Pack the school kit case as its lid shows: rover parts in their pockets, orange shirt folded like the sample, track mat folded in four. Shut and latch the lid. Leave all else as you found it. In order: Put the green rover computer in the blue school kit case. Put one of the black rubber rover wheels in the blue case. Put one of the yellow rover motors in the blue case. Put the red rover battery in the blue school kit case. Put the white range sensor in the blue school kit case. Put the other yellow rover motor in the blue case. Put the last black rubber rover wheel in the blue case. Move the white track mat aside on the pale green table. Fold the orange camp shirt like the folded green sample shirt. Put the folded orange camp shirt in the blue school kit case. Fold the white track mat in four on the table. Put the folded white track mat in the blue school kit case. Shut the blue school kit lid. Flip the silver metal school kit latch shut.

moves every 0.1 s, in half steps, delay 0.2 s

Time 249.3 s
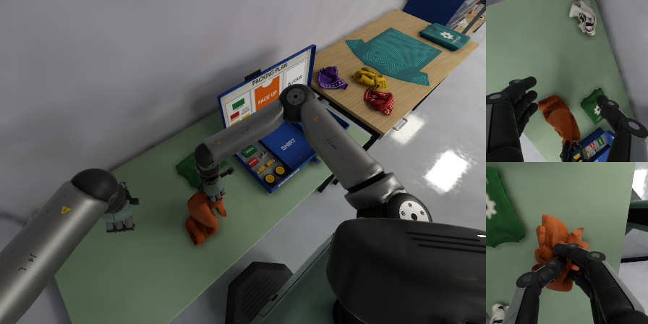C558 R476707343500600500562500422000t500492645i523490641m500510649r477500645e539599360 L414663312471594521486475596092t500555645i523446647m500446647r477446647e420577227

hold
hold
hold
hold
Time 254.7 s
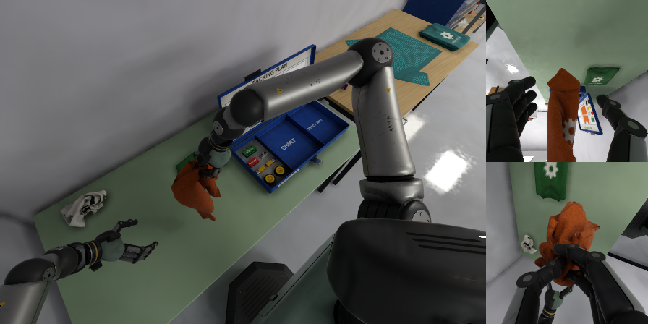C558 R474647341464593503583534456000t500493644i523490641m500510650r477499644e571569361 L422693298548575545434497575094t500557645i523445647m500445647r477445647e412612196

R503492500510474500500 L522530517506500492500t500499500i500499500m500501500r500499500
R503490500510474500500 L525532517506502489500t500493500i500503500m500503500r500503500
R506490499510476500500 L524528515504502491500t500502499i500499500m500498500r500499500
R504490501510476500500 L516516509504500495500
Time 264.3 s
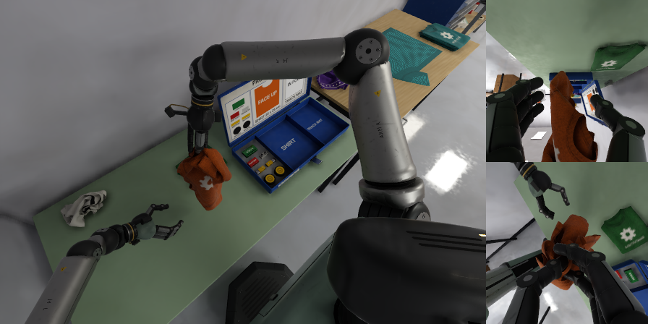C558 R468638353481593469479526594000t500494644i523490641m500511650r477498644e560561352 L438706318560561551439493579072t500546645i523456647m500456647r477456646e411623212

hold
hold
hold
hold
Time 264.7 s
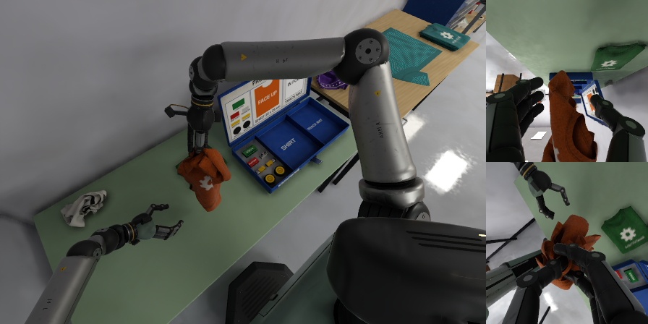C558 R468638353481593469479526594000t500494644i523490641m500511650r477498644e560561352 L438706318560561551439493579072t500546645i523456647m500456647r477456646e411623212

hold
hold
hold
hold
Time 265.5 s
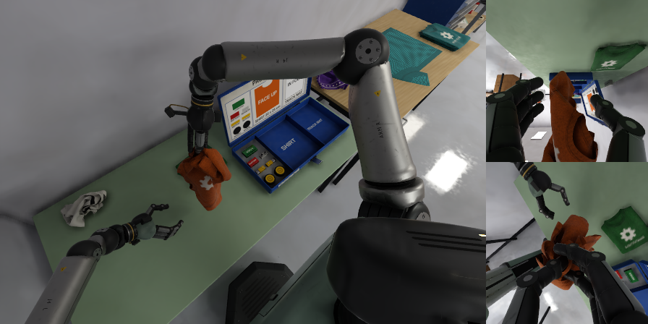C558 R468638353481593469479526594000t500494644i523490641m500511650r477498644e560561352 L438706318560561551439493579072t500546645i523456647m500456647r477456646e411623212

hold
L510500503496492492500t500499500i500501500m500501500r500502500
L516500505491486486500t500495500i500505500m500505500r500505500
L521498506489484482500r500505500
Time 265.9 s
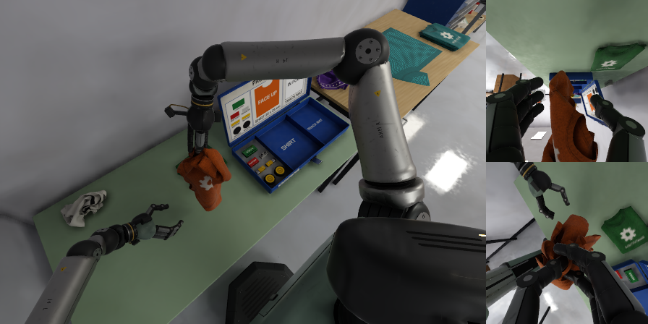C558 R468638353481593469479526594000t500494644i523490641m500511650r477498644e560561352 L439706319560561552437495578072t500546645i523456647m500456647r477456646e411624212

L521498506489484482500t500495500i500505500m500505500r500505500
L521500506489484482500i500501500m500501500r500502500
L521500506490484483500t500490499i500505500m500505500r500505500
L521500506490484483500t500499500i500501500m500501500r500501500
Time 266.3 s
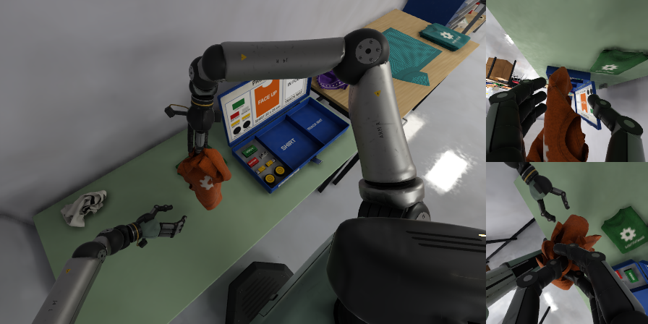C558 R468638353481593469479526594000t500494644i523490641m500511650r477498644e560561352 L443706320562557554429511569062t500541645i523461647m500461647r477462646e411627211

L521498506489484482500i500501500
L520498507490484480500e501510506
L521500506490484480500e501512506
L521498506490484483500
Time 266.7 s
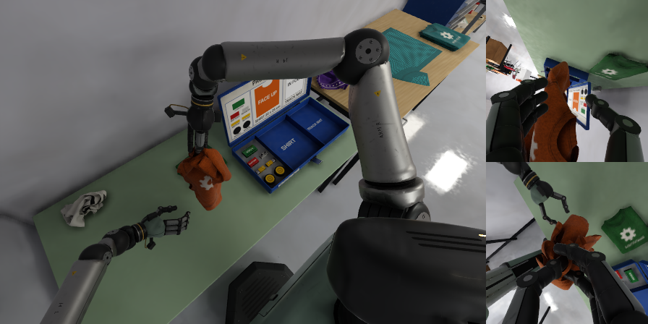C558 R468638353481593469479526594000t500494644i523490641m500511650r477498644e560561352 L447706322563552558424527558059t500539645i523463647m500462647r477463646e412630210

L521498506490484483500
L521498506490486483500
L521500506490484483500
L521500506489484482500
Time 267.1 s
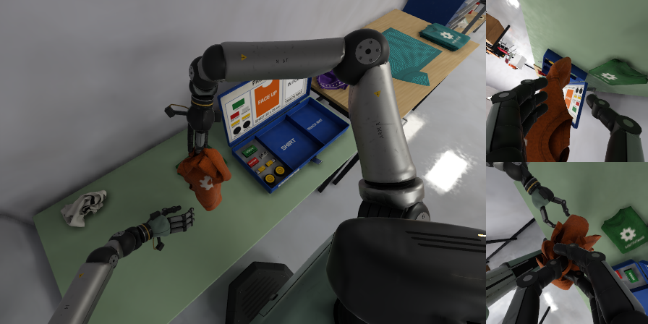C558 R468638353481593469479526594000t500494644i523490641m500511650r477498644e560561352 L451706323563549561422542546059t500539645i523463647m500462647r477463646e412633209

L521498506489484482500
L521500506489484482500
L520498507492484481500
L521498506490484483500
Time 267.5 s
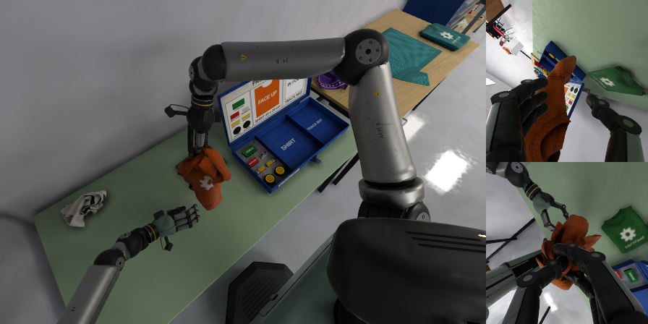C558 R468638353481593469479526594000t500494644i523490641m500511650r477498644e560561352 L455706325562545565424557532059t500539645i523463647m500462647r477463646e413637207

L519500504490486483500
L512498504496492489500
hold
hold
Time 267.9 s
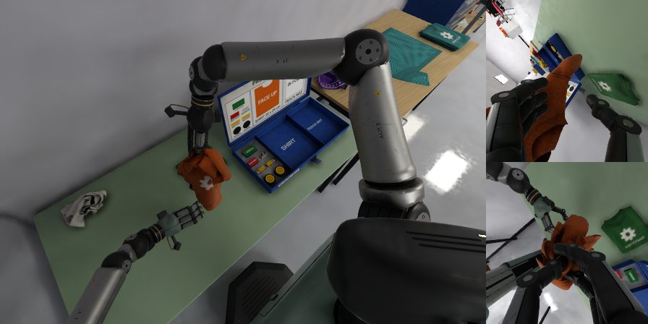C558 R468638353481593469479526594000t500494644i523490641m500511650r477498644e560561352 L458706326560542568429567521059t500539645i523463647m500462647r477463646e414640206

hold
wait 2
L512506507
L519512514
L524514518
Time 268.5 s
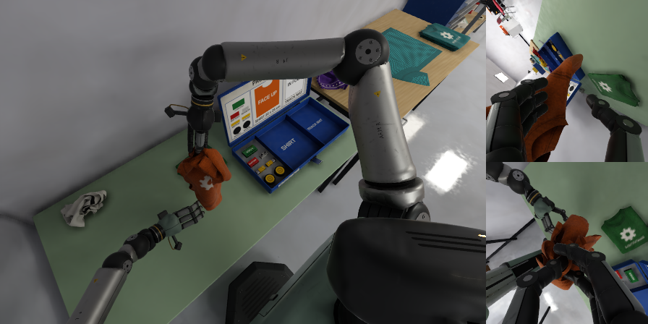C558 R468638353481593469479526594000t500494644i523490641m500511650r477498644e560561352 L459707327560542568429567522059t500539645i523463647m500462647r477463646e414640207

L521514519
L521514519
L522514517
L522514517
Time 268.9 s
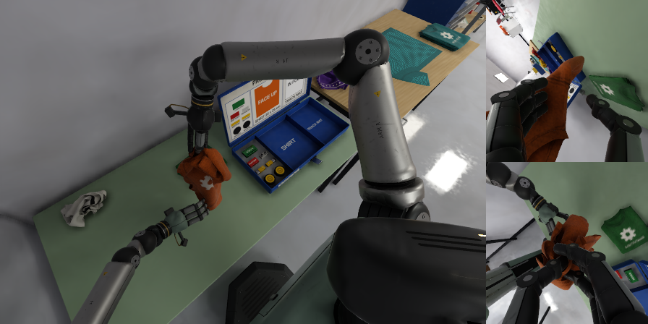C558 R468638353481593469479526594000t500494644i523490641m500511650r477498644e560561352 L463710331561542568429567522059t500539645i523463647m500462647r477463646e415644212

L520514517
L522514517
L521512516
L513506510
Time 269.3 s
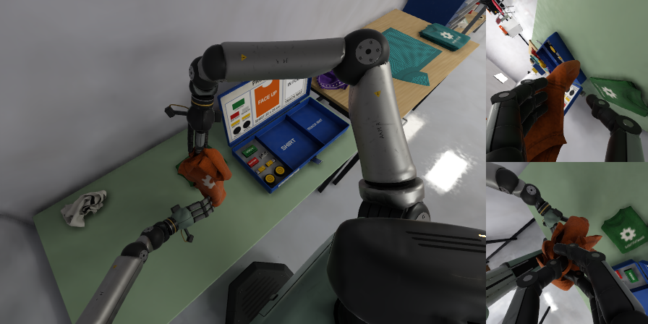C558 R468638353481593469479526594000t500494644i523490641m500511650r477498644e560561352 L468714335561542568429567522059t500539645i523463647m500462647r477463646e417647216

hold
hold
hold
hold
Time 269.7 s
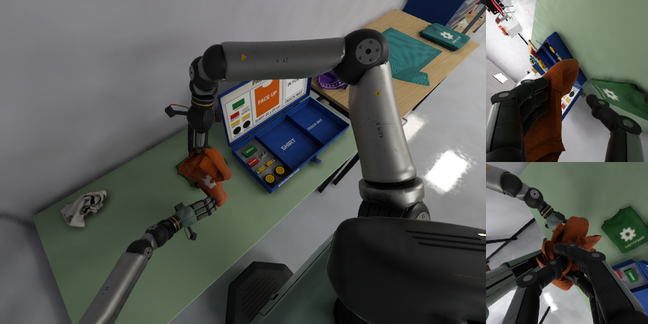C558 R468638353481593469479526594000t500494644i523490641m500511650r477498644e560561352 L469715336560542568429567522059t500539645i523463647m500462647r477463646e417648218

hold
hold
hold
hold
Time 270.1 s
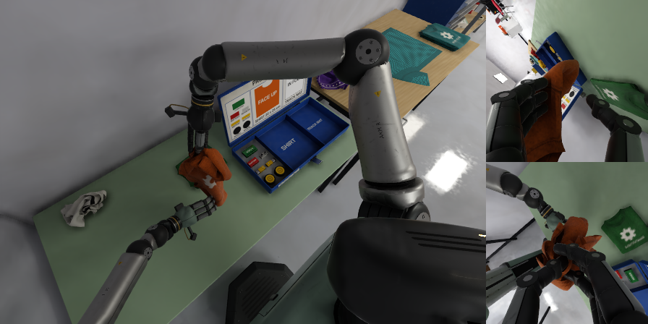C558 R468638353481593469479526594000t500494644i523490641m500511650r477498644e560561352 L469715336560542568429567522059t500539645i523463647m500462647r477463646e417648218

hold
hold
hold
hold
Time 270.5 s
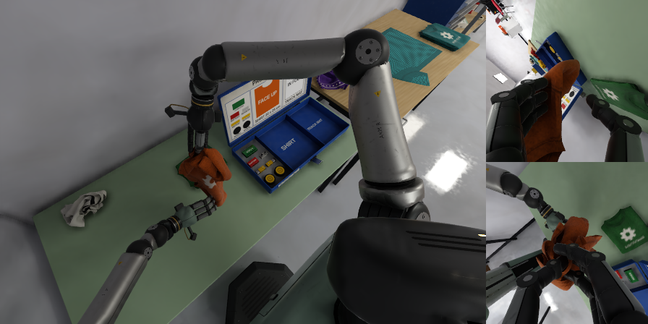C558 R468638353481593469479526594000t500494644i523490641m500511650r477498644e560561352 L469715336560542568429567522059t500539645i523463647m500462647r477463646e417648218

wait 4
Lt500498500i500503500m500502500r500502500
Lt500495500i500505500m500505500r500505500
Li500505500
Lt500495500i500505500m500505500r500505500
Lt500495500i500505500m500505500r500505500
Lt500495500i500505500m500505500r500505500
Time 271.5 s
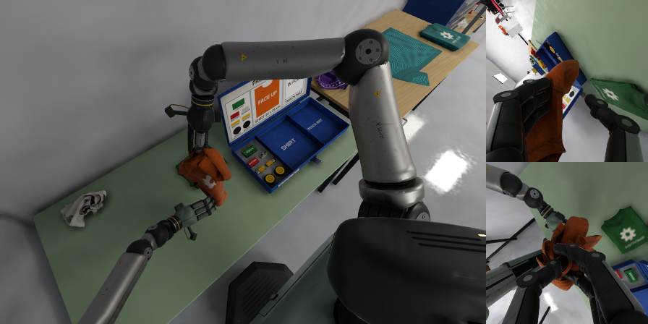C558 R468638353481593469479526594000t500494644i523490641m500511650r477498644e560561352 L469715336560542568429567522052t500536645i523467647m500466647r477467647e417648218

Lt500495500i500505500m500505500r500505500
Lt500495500i500506500m500505500r500505500
Lt500495500i500506500m500505500r500505500
Lt500495500i500506500m500505500r500505500
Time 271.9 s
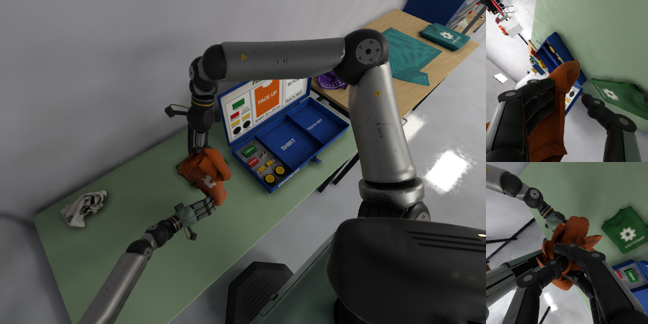C558 R468638353481593469479526594000t500494644i523490641m500511650r477498644e560561352 L469715336560542568429567522041t500531645i523473647m500472647r477472647e417648218

Lt500495500i500506500m500505500r500505500
Lt500495500i500506500m500505500r500505500
Lt500495500i500506500m500505500r500505500
Lt500495500i500506500m500505500r500505500
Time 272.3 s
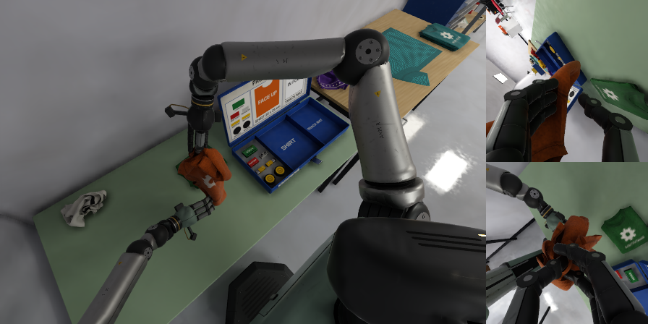C558 R468638353481593469479526594000t500494644i523490641m500511650r477498644e560561352 L469715336560542568429567522029t500525645i523480647m500478647r477478647e417648218

Lt500495500i500506500m500505500r500505500
Lt500495500i500506500m500505500r500505500
Lt500495500i500506500m500505500r500505500
Lt500495500i500506500m500505500r500505500
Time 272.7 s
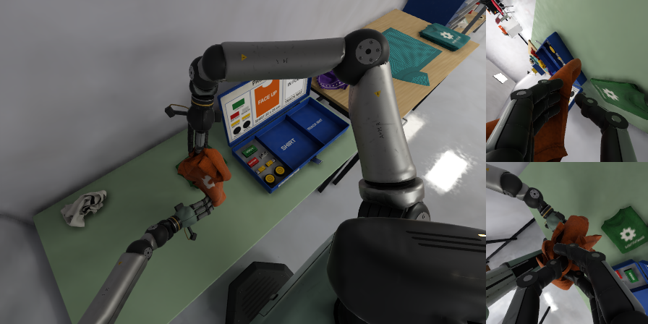C558 R468638353481593469479526594000t500494644i523490641m500511650r477498644e560561352 L469715336560542568429567522020t500520645i523486647m500483647r477483647e417648218

Lt500495500i500506500m500506500r500505500
Lt500495500i500506500m500506500r500505500
Lt500495500i500506500m500506500r500505500
Lt500495500i500505500m500506500r500505500
